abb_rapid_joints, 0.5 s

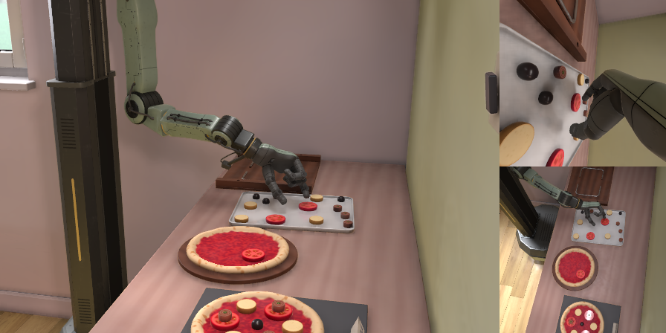R joints 28 -6 98 35 -45 -103, 570 -178 842, 51 -50 -70, 71 71 0, 41, tips 19 15 149, 20 97 150, 8 52 89, -13 48 80. Torso joints 737. Camera 703 -1716 1404, -16 94 -30, 99 17 0
MoveAbsJ [28.2,-6.1,98.0,35.3,-45.4,-103.5], vmax, fine, tool0;
g_MoveTo 41.0;
Set_thumb [19.2,14.7,148.5];
Set_index [19.9,97.1,149.8];
Set_middle [7.9,52.4,89.5];
Set_ring [-13.4,48.4,79.7];
Set_torso [736.5];

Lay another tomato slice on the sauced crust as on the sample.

MoveAbsJ [23.2,-4.1,96.0,27.4,-40.9,-93.4], vmax, fine, tool0;
Set_thumb [19.2,14.8,148.5];
Set_index [19.9,97.3,149.8];
Set_middle [7.9,52.4,89.6];
Set_ring [-13.3,48.4,79.8];
